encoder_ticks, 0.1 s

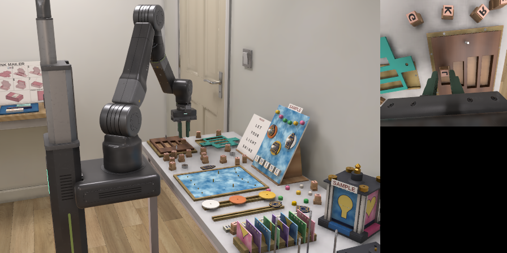R joints -48 42 99 0 40 -41, 403 285 63, 0 0 -100, -100 2 0, 24. Torso joints 463. Base. Camera -217 -1478 653, 33 90 -28, 94 -35 -1
1500,2525,3169,2046,2499,1583,24,463,0,0,2048

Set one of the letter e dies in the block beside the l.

1536,2516,3151,2046,2528,1605,30,463,0,0,2048
